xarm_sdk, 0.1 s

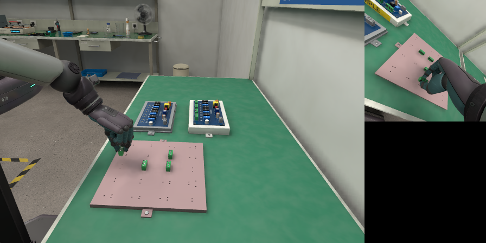R 449 -27 51, 1 0 -100, 100 0 1, 0, tips 15 36 124, 16 58 125, 7 44 65, -9 41 58, -21 40 52. Base. Camera 646 -589 422, -4 89 -45, 100 6 2
arm.set_servo_cartesian([449.3, -27.3, 50.8, 179.6, 0.0, 89.9])
arm.set_gripper_position(0)
arm.move_thumb(15.0, 36.0, 124.1)
arm.move_index(15.9, 58.0, 125.5)
arm.move_middle(6.8, 43.7, 64.9)
arm.move_ring(-9.4, 40.6, 57.7)
arm.move_little(-21.3, 40.3, 52.3)
base.move(0.0, 0.0, 0.0)

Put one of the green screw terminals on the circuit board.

arm.set_servo_cartesian([449.1, 38.5, 59.4, 179.7, 0.0, 89.4])
arm.set_gripper_position(2)
arm.move_thumb(16.8, 47.2, 120.9)
arm.move_index(17.8, 46.5, 121.6)
arm.move_middle(6.8, 44.6, 63.6)
arm.move_ring(-10.4, 41.1, 57.0)
arm.move_little(-21.1, 40.4, 52.0)
base.move(0.0, -0.1, 0.0)
